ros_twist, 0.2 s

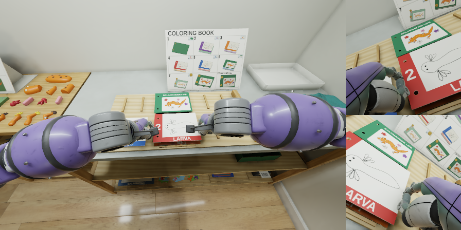R 408 -137 53, -15 -4 -99, 98 -11 -14, 0, tips 33 78 95, 29 111 121, 5 40 64, -10 38 59. L 409 66 47, -10 -21 -97, -99 -10 12, 0, tips 33 -78 95, 29 -110 121, 5 -40 64, -10 -38 59. Base. Head -3 49. Camera 179 -5 458, 65 -4 -76, -6 -100 0

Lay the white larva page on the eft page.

right_twist: {linear: {x: 0.001, y: -0.003, z: -0.021}, angular: {x: -0.01, y: 0.00, z: 0.01}}
right_gripper: {position: 0.000}
right_thumb: {thumb_x: 0.000, thumb_y: 0.000, thumb_z: 0.000}
right_index: {index_x: 0.000, index_y: 0.000, index_z: 0.000}
right_middle: {middle_x: 0.000, middle_y: 0.000, middle_z: 0.000}
right_ring: {ring_x: 0.000, ring_y: 0.000, ring_z: 0.000}
left_twist: {linear: {x: 0.000, y: -0.003, z: -0.019}, angular: {x: 0.00, y: 0.00, z: 0.00}}
left_gripper: {position: 0.000}
left_thumb: {thumb_x: 0.000, thumb_y: 0.000, thumb_z: 0.000}
left_index: {index_x: 0.000, index_y: 0.000, index_z: 0.000}
left_middle: {middle_x: 0.000, middle_y: 0.000, middle_z: 0.000}
left_ring: {ring_x: 0.000, ring_y: 0.000, ring_z: 0.000}
cmd_vel: {linear: {x: 0.000, y: 0.000}, angular: {z: 0.00}}
head: {pan: 0.00, tilt: 0.00}
